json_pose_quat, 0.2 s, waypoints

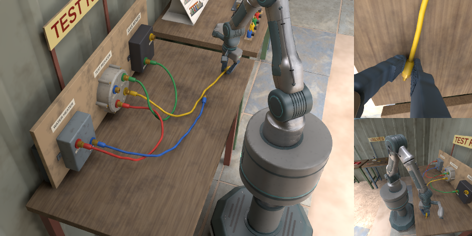R 359 -349 16, 10 -9 -99, 94 -33 12, 16. Base. Camera 58 1132 1259, 24 -64 -73, -94 -34 0
{"arm": {"position": [0.359, -0.349, 0.016], "rotation": [0.065, 0.815, 0.576, 0.014], "gripper": 0.016}, "base": [0.000, 0.000, 0.000]}

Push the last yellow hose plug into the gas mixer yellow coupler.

{"arm": {"position": [0.377, -0.343, 0.043], "rotation": [0.064, 0.794, 0.604, 0.017], "gripper": 0.000}}
